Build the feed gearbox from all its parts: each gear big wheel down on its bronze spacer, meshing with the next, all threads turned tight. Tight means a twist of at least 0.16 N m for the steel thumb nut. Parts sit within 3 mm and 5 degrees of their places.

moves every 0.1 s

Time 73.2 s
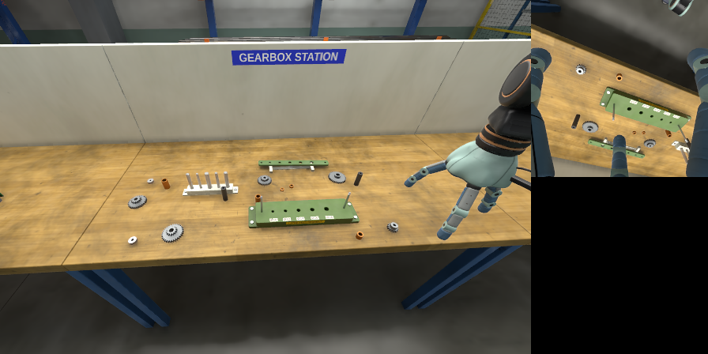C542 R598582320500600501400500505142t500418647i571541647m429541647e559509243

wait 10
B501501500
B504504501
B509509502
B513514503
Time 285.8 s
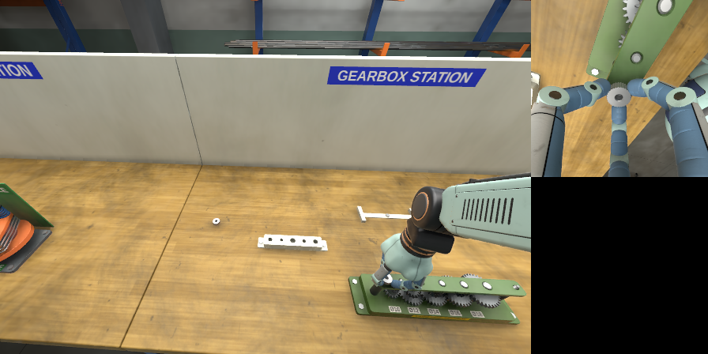C542 R576627301500600500486500401022t500480646i516509646m484509646e556508238

R500499500500497500500t500499500i501501500m499501500
R500499500500492500500t500497500i503502500m497502500
R500499500500475500500t500496500i504502500m496502500
R500499500500457501500
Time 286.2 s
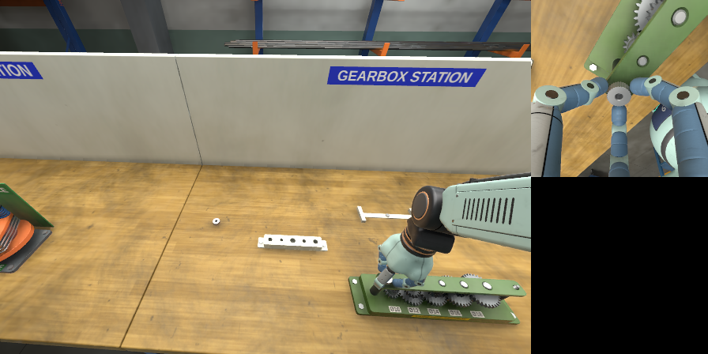C542 R576627301500600500513500401029t500477646i519511646m480511646e556508238

R500500500500449501500m497502500
R500501500500448500500t500499500i502501500
R500500500500448500500t500499500
R500500500500447501500m499501500
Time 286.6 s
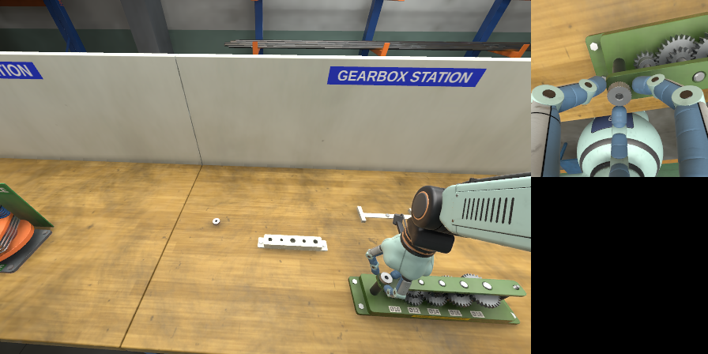C542 R576627301500600500579500439033t500475646i521512646m478512646e556508238

R500500500500448501500i501501500
R500500500500448500500
R500500500500447500500
R500500500500447501500
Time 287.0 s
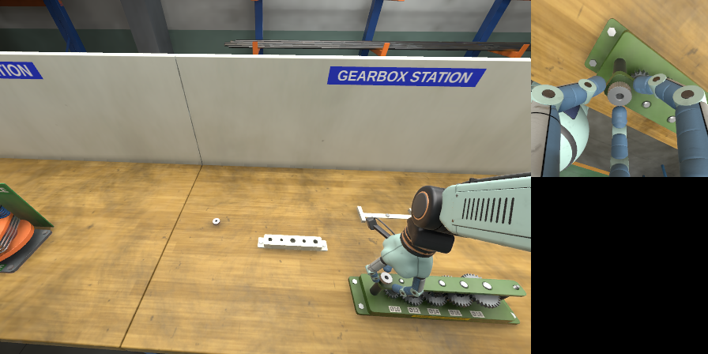C542 R576627301500600500599500513035t500475646i522513646m478513646e556508238

R500500500500447501500
R500500500500448500500
R500500500500448500500
R500500500500447500500
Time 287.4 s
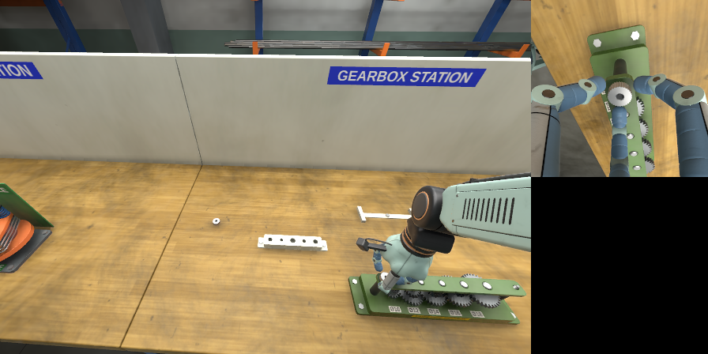C542 R576627301500600500561500579035t500475646i522513646m478513646e556508238

R500500500500447501500
R500500500500448501500
R500500500500447500500
R500500500500448500500
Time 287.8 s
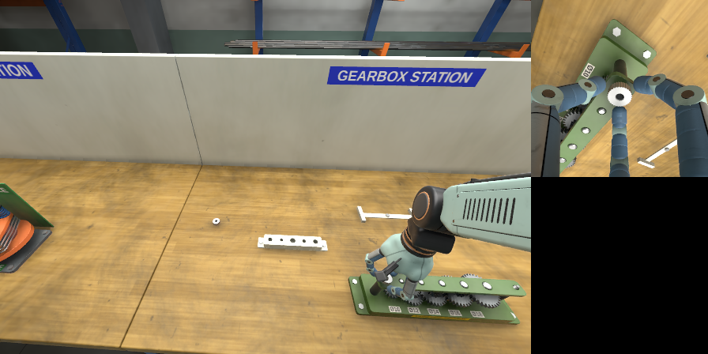C542 R576627301500600500487500599035t500475646i522513646m478513646e556508238

R500500500500447500500
R500500500500448500500
R500500500500448500500
R500500500500447500500
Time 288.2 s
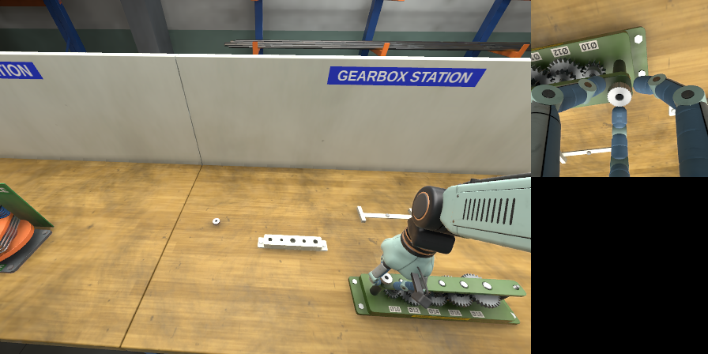C542 R576627301500600500421500561035t500475646i522513646m478513646e556508238

R500500500500447500500
R500500500500448500500
R500500500500448500500
R500500500500447500500
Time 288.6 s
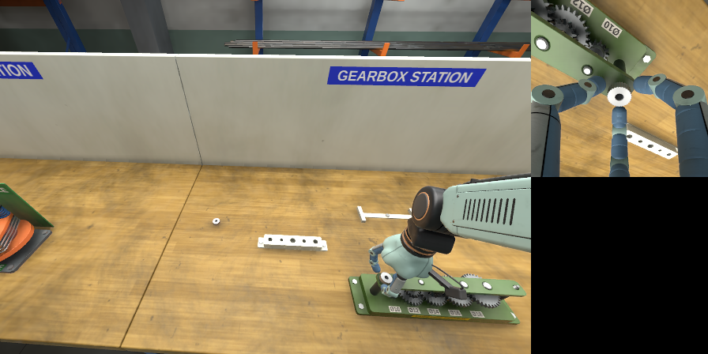C542 R576627301500600500401500486035t500475646i522513646m478513646e556508238

R500500500500448500500
R500500500500448500500
R500500500500448500500
R500500500500451500500
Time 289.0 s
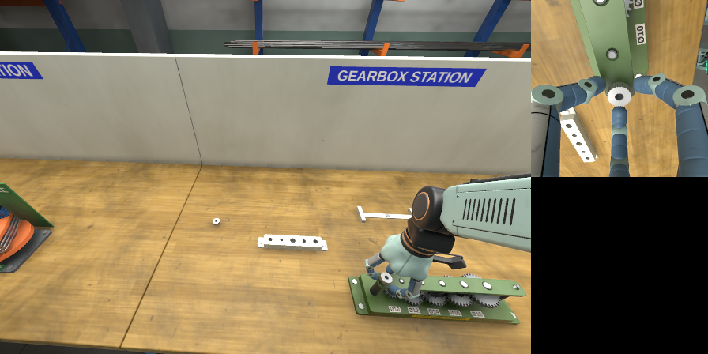C542 R576627301500600500439501421035t500475646i522513646m478513646e556508238

R500500500500470500500
R500500500500488500500
hold
hold
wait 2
